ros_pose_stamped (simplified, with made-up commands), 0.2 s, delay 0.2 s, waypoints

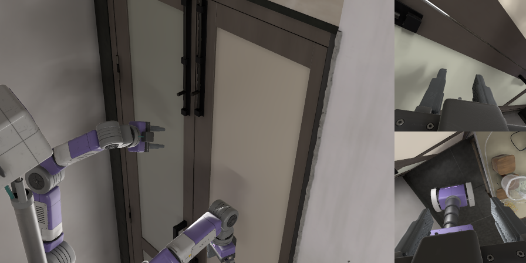R 484 -174 1338, 0 0 -100, 0 -100 0, 94. L 435 173 1623, 82 28 -49, -29 -53 -80, 44. Camera -83 -1085 2623, 38 72 -58, 89 -45 2
right_pose: {position: {x: 0.4839, y: -0.1736, z: 1.3378}, orientation: {x: -1.000, y: 0.000, z: 0.000, w: 0.000}}
right_gripper: {position: 0.0940}
left_pose: {position: {x: 0.4351, y: 0.1726, z: 1.6227}, orientation: {x: -0.791, y: 0.346, z: -0.371, w: 0.341}}
left_gripper: {position: 0.0439}

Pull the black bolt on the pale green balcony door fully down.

left_pose: {position: {x: 0.4387, y: 0.1712, z: 1.6563}, orientation: {x: -0.741, y: 0.372, z: -0.396, w: 0.395}}
